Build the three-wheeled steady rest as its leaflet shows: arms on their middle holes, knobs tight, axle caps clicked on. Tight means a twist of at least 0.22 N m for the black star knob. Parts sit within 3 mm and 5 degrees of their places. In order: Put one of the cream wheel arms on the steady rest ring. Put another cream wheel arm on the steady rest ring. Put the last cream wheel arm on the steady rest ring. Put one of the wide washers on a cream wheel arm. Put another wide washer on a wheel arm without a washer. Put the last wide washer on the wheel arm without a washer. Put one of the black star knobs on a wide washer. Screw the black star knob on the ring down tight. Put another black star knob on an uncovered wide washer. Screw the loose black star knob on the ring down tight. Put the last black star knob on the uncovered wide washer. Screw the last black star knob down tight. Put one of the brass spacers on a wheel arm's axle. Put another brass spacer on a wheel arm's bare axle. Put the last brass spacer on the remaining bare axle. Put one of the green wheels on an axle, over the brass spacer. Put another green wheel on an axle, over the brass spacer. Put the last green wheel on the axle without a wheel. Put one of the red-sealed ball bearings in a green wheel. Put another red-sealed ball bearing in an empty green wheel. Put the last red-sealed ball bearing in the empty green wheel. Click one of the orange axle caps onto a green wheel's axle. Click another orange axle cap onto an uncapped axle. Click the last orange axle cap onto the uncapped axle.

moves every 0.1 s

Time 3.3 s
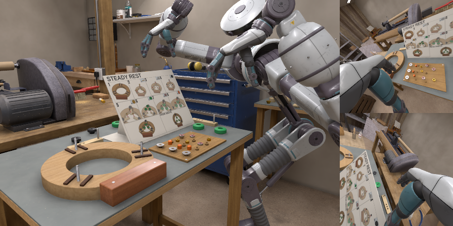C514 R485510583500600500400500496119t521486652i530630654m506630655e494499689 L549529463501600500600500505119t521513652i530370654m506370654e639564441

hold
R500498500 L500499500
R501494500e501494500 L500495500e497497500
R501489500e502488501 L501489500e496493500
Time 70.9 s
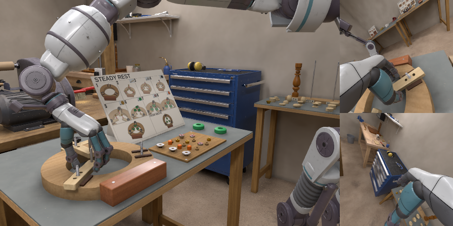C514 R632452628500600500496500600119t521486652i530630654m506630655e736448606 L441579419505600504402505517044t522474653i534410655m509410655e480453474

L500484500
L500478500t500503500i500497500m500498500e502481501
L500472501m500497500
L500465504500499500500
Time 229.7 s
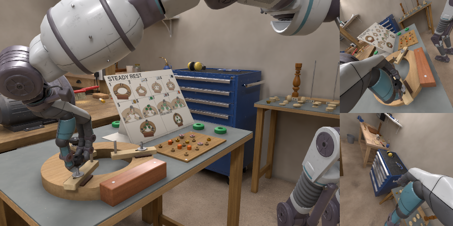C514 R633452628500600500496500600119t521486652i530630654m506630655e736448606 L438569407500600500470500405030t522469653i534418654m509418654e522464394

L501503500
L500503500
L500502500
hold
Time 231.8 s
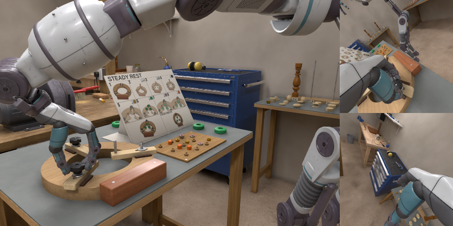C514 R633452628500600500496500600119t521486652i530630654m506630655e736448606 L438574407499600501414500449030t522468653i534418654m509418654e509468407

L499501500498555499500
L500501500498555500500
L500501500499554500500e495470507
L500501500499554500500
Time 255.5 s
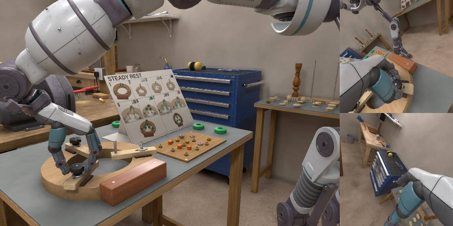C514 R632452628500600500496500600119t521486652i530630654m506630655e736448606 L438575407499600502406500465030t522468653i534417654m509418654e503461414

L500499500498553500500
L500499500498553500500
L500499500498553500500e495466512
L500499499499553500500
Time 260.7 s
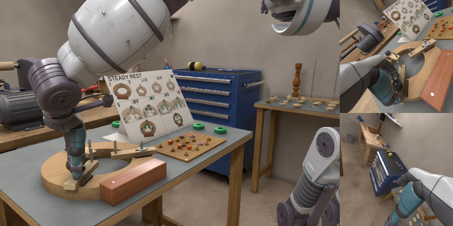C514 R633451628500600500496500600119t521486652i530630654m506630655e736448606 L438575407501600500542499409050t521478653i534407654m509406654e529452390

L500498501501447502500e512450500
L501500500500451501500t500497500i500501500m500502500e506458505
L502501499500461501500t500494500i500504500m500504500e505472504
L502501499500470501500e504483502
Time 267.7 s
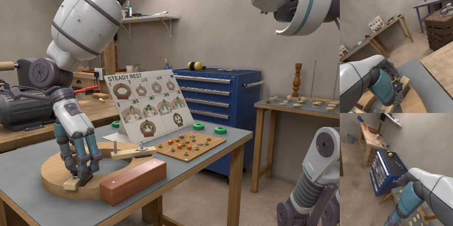C514 R633452628500600500496500600119t521486652i530630654m506630655e736449606 L438575406499600500421499561050t521478653i534407655m509407654e493437435

L499500501500450499500e499535489
L498500501501450499500
L499500501501449499500
L500500500501449499500e512530474
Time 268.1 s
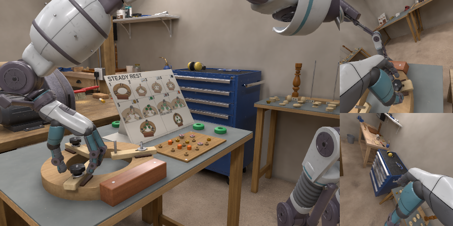C514 R632452628500600500496500600119t521486652i530630654m506630655e736448606 L438575406500600499401500484050t521478653i534407655m509407654e494451429

L500501500501452500500t500498500i500503500m500502500e522527462
L501501499501459500500t500495500i500505500m500504500e528525457
L501500499501470500500i500505500m500504500e526519464
L501500499502484500500t500496500i500505500m500504500
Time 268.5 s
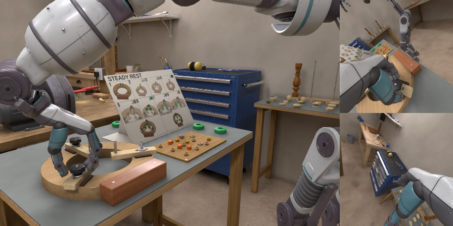C514 R633451628500600500496500600119t521486652i530630654m506630655e736449606 L438575406500600499423499437042t521474653i534412655m509411654e503460414

Lt500496500i500506500m500504500
Lt500496500i500506500m500504500
Lt500496500i500506500m500504500
Lt500496500i500501500m500504500
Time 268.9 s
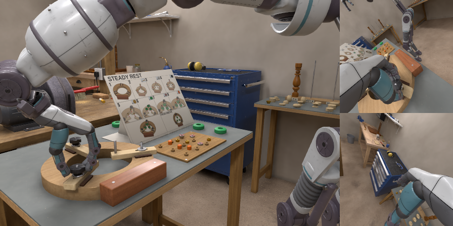C514 R632452628500600500496500600119t521486652i530630654m506630655e736448606 L438575407500600500424500436034t521470653i534417655m509415654e504461413

Lt500501500m500504500
L500500500500503500500t500494499i499505499m500502499e500502499
L500500500500512500500t501486497i499509498m499505498e500505500
L500500500499524500500t501483496i499510497m499506497e499508501
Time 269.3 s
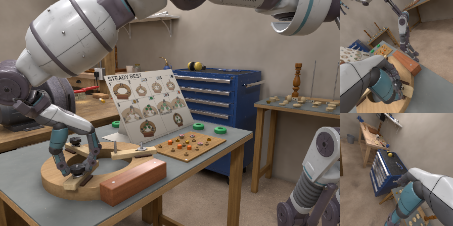C514 R633452628500600500496500600119t521486652i530630654m506630655e736448606 L438575407500600501416500445031t522469653i534418655m509416654e504462412

L499500500499535500500e495502507
L500499500499541500500t501483496i499510498m500507498
L500499500499544500500t501481495i499512497m500508498
L500499500499543500500t500480495
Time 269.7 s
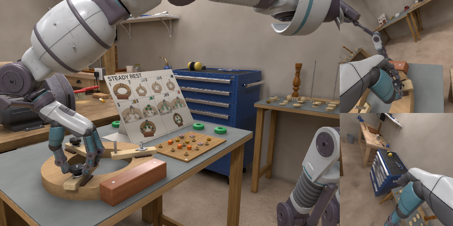C514 R632452628500600500496500600119t521486652i530630654m506630655e736448606 L438575407500600501400500502030t523469653i534418655m508417654e502459416

L500499500499536500500t500481495e496479507
L500499500499527500500t499478494i498513496m500508497
L500499499500515500500t498477493i498514496m500509497
Lt496476493m500508497
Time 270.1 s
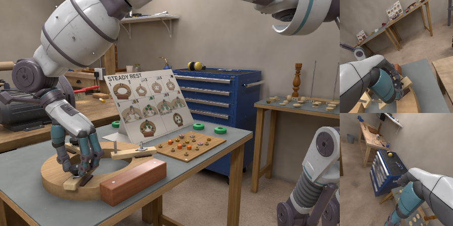C514 R633452628500600500496500600119t521486652i530630654m506630655e736448606 L438575406500600501406500533030t525468653i534419655m508418654e501453418

hold
hold
L501499500500512500500t495475493i498514496m501509497
L501499500500524500500t495474492m501510496
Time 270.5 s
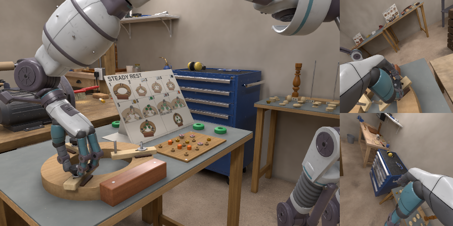C514 R632452628500600500496500600119t521486652i530630654m506630655e736448606 L438575406500600501410500543029t525468653i534419655m508418654e500451418

L501499500499529501500e502480501
L501499500499527501500
L501499500500518500500
L501499500500508500500t492474492m500509497
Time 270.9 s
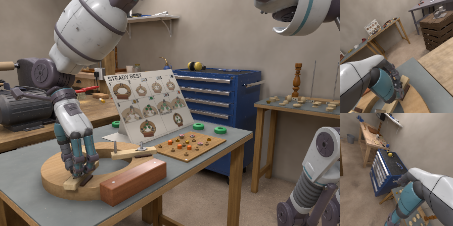C514 R633452628500600500496500600119t521486652i530630654m506630655e736448606 L438575406500600500426500568029t527468653i534420655m509419653e501445419

hold
hold
L501499500500513500500t490474492
L501499500500522500500e505487497
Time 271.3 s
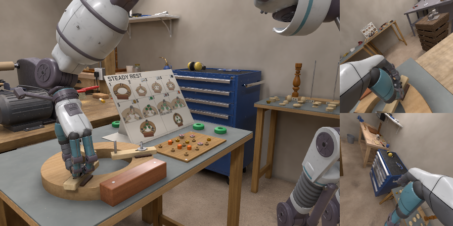C514 R632452628500600500496500600119t521486652i530630654m506630655e736448606 L438575406500600500434500575028t527468653i534420655m508418654e501443419

L502499500500517500500
Lt488474491
L501500500500503500500
hold
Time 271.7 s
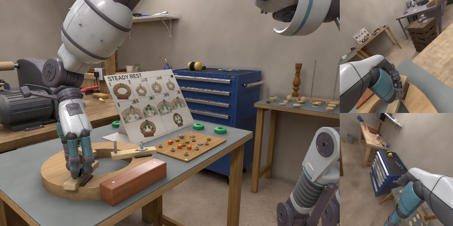C514 R632452628500600500496500600119t521486652i530630654m506630655e736448606 L438575407500600500441500581028t527468653i534420655m508419654e502441418

Lt492481495i498510498m501506498
Lt501493499i499504499m500502499
Lt504500500i500501500m500499500
Lt504500500i500500499
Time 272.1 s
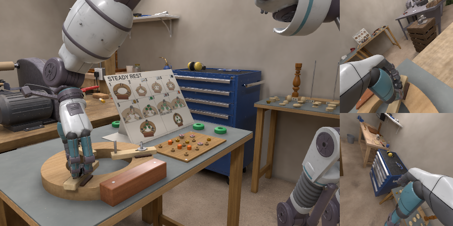C514 R633452628500600500496500600119t521486652i530630654m506630655e736448606 L438575407500600500442500581031t525470653i534418655m508418654e502441419

Lt502500500m500499500
Lt501500500i500499500m500499500
Lt501502500i500497500m500497500
Lt500506499i500491500m500492500
Lt497507500m501492501
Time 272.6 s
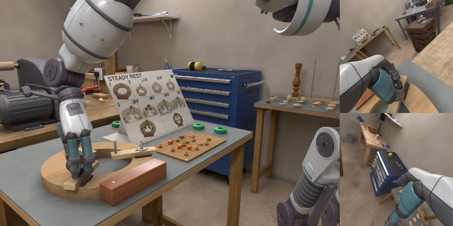C514 R633452628500600500496500600119t521486652i530630654m506630655e736448606 L438575407500600500443500582036t527472654i534416655m508416654e502441418

Lt496504500
L500499500t496500500i499498500
L500498500
L500496500
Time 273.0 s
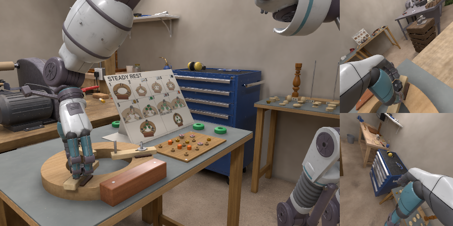C514 R633452628500600500496500600119t521486652i530630654m506630655e736448606 L438575406500600500443500582047t522476653i534409654m509409655e503441418

L500493500t499499500
L500489500
L500482500
L500475500
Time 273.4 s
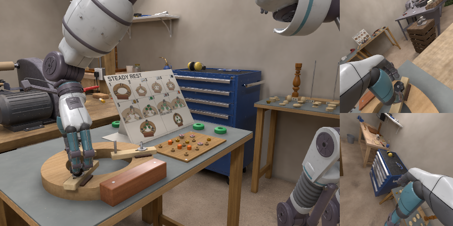C514 R632452628500600500496500600119t521486652i530630654m506630655e736448606 L438570406500600500443500582046t522476653i533409654m509409655e504437418

L500466500e511479494
L501459500e514476492
L501452499e516471493
L500448500e517469495
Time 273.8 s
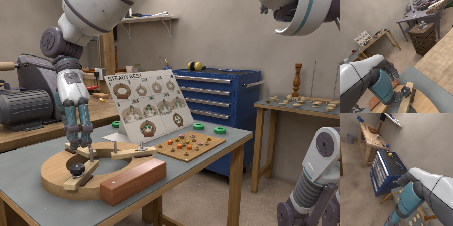C514 R633452628500600500496500600119t521486652i530630654m506630655e736448606 L438553406500600500443500582046t522476653i533409654m509409655e509426415

L500445500e518469496
L500445500e518470497
L500445500e518471498
L500445500e517473500
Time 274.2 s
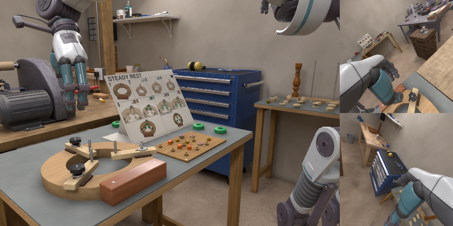C514 R633452628500600500496500600119t521486652i530630654m506630655e736448606 L438530406500600500443500582046t522476653i533409654m509409655e517413414

L500445500e517474501
L500446500e516475502
L500451500e515478502
L500458500e512482503
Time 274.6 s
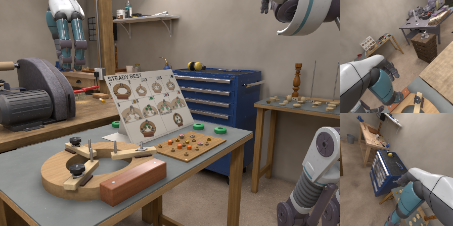C514 R633452628500600500496500600119t521486652i530630654m506630655e736448606 L438507407500600500443500582046t522476653i533409654m509409655e524403415

L499467499
L499476500
L500488500
L500496500
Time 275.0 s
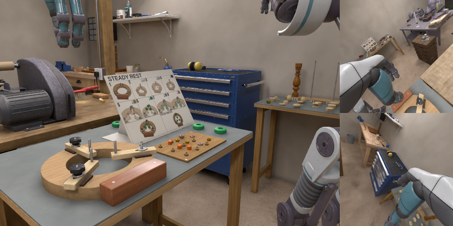C514 R633452628500600500496500600119t521486652i530630654m506630655e736448606 L438497407500600500443500582046t522476653i533409654m509409655e526398416

hold
hold
hold
L500499501
L500497502500499501500
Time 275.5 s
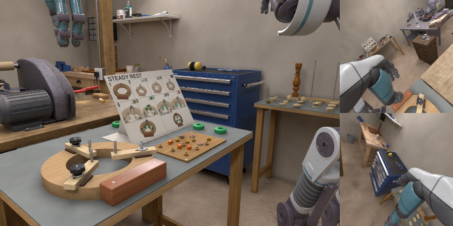C514 R633452628500600500496500600119t521486652i530630654m506630655e736448606 L438496407500600500442500582046t522476653i533409654m509409655e526398416

L499495503500498501500
L499493504500497501500
L499492506500497501500e499493508
L499490507500496501500e499490511
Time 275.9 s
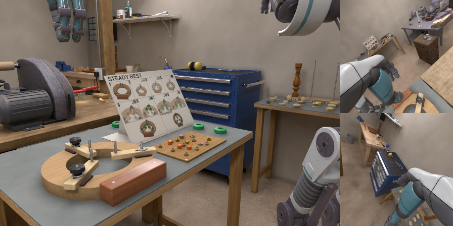C514 R633452628500600500496500600119t521486652i530630654m506630655e736448606 L438494408499600500439499580046t522476653i533409654m509409655e527396418

L499488510500496501500e498489512
L499486512501495501500e499489512
L498485513501494502500e499488514
L498484515500494502500e498487516
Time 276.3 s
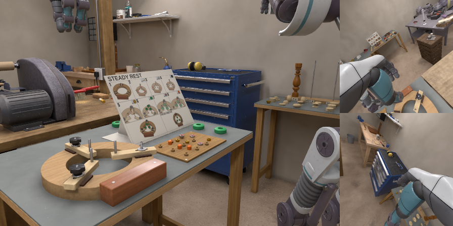C514 R633452628500600500496500600119t521486652i530630654m506630655e736448606 L437487414496600500433497574046t522476653i533409654m509409655e526391423

L498482517500493502500e498486518
L497481519500492502500e498486520
L497481522501492502500e498486522
L497481525501492503500e498485524
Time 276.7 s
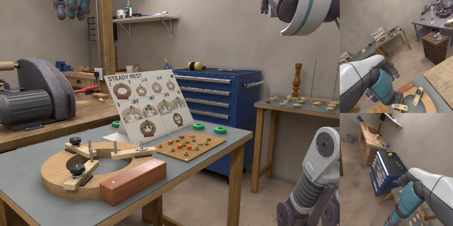C514 R633452628500600500496500600119t521486652i530630654m506630655e736448606 L436480422492600500425494566046t522476653i533409654m509409655e525385432

L497480527501492503500e498485525
L497479529501491502500e497485527
L496480532501491502500e497486529
L496481535501490503500e497487531
